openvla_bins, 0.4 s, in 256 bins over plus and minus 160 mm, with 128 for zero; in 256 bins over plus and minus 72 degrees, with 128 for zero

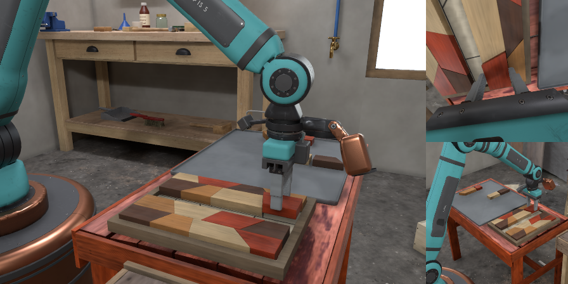R 130 104 709, 0 95 30, 43 -27 86, 50. Camera 926, -1 -95 -30

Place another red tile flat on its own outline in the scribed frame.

129 131 130 128 128 128 93
